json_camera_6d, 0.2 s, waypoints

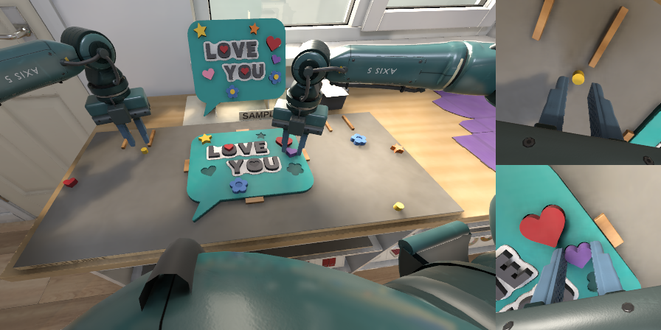R 114 -43 507, 0 67 74, 95 23 -21, 28. L -280 -66 504, 0 67 74, 93 -27 24, 23. Base. Head -16 48. Camera 391, 0 -67 -74
{"right": {"position": [0.114, -0.043, 0.507], "rotation": [0.310, -0.705, 0.637, 0.951, 0.227, -0.211], "gripper": 0.028}, "left": {"position": [-0.280, -0.066, 0.504], "rotation": [-0.360, -0.693, 0.625, 0.933, -0.269, 0.238], "gripper": 0.023}, "base": [0.000, 0.000, 0.000], "head": [-0.286, 0.836]}

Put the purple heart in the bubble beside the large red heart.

{"right": {"position": [0.114, -0.040, 0.511], "rotation": [0.300, -0.708, 0.639, 0.954, 0.220, -0.204], "gripper": 0.022}, "left": {"position": [-0.280, -0.066, 0.504], "rotation": [-0.362, -0.693, 0.624, 0.932, -0.271, 0.240], "gripper": 0.023}, "base": [-0.001, 0.000, 0.000], "head": [-0.285, 0.836]}
